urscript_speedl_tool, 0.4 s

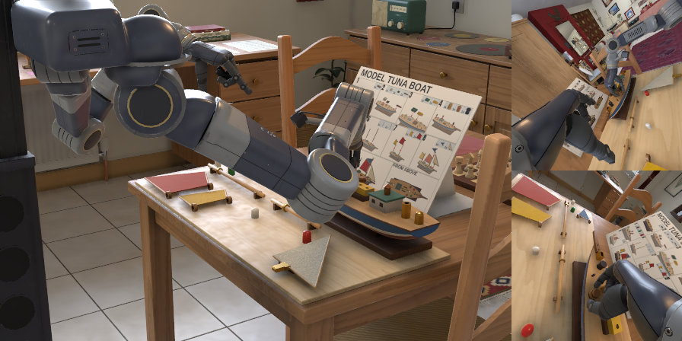R 165 550 1515, 0 100 0, -2 0 100, 14, tips 15 26 125, 15 68 125, 6 43 74, -10 41 66, -21 40 60. L -69 388 1659, 32 94 -11, -89 34 30, 69, tips 15 10 124, 17 -103 125, 6 -44 81, -10 -40 66, -21 -39 59. Base. Camera 651, 0 32 95, 100 1 0

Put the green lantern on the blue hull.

speedl(in_tool([-0.001, 0.000, -0.011, 0.00, 0.00, 0.00]), a=5) # right
rq_move(217) # right
set_thumb([0.000, 0.000, 0.000]) # right
set_index([0.000, 0.000, 0.000]) # right
set_middle([0.000, 0.000, 0.000]) # right
set_ring([0.000, 0.000, 0.000]) # right
set_little([0.000, 0.000, 0.000]) # right
speedl(in_tool([-0.008, 0.005, 0.006, -0.01, 0.00, 0.00]), a=5) # left
rq_move(74) # left
set_thumb([0.000, -0.006, 0.002]) # left
set_index([0.000, 0.005, 0.001]) # left
set_middle([0.000, 0.001, -0.005]) # left
set_ring([0.000, 0.000, 0.000]) # left
set_little([0.000, 0.000, 0.000]) # left
set_base([0.000, 0.000, 0.000])
